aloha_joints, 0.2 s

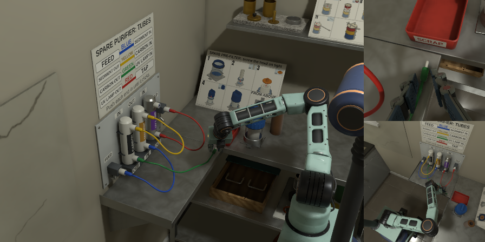R joints 82 68 82 117 73 -76 99, 492 -320 43, 27 -47 -84, -87 -50 0, 27. Torso joints 323. Base. Camera -30 1148 1189, 36 -76 -54, -90 -43 0
[1.440, 1.179, 1.425, 2.037, 1.269, -1.326, 1.733, 0.19, 0.323, 0.000, 0.000, 0.000]

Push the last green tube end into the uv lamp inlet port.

[1.421, 1.208, 1.390, 2.014, 1.224, -1.319, 1.746, 0.19, 0.323, 0.000, 0.000, 0.000]
